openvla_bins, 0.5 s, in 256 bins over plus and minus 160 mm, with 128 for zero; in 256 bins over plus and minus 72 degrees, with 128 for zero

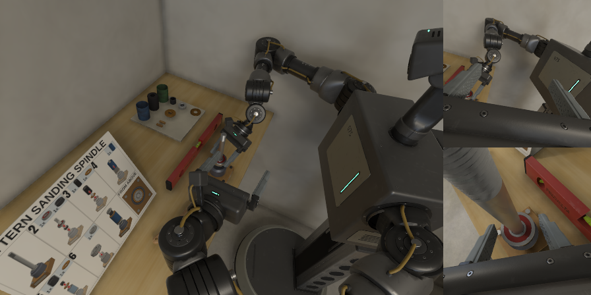R -6 37 920, -61 77 21, -64 -63 45, 68. L 41 43 538, 49 -57 66, 87 34 -35, 110. Camera 829, 11 -65 -75

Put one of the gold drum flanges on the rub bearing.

142 73 71 128 128 128 159 128 128 128 128 128 128 255
